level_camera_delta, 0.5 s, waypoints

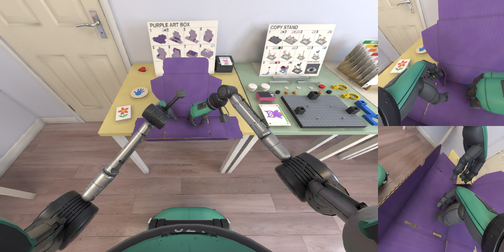R 42 500 399, 2 99 11, -100 1 3, 14, tips 15 32 124, 21 60 125, 4 61 126, -12 62 122, -27 64 110. L -77 447 409, 36 88 32, 58 5 -81, 50, tips 15 -15 125, 20 -79 125, 4 -79 125, -12 -80 122, -27 -81 110. Base. Head 0 45. Camera 1279, 0 79 61, 100 0 0

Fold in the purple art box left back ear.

R500514500500500498512t500500500i501524502m500500499r500500500l500500500 L490486502498512500501t500500500i501500500m500500500 B500500500
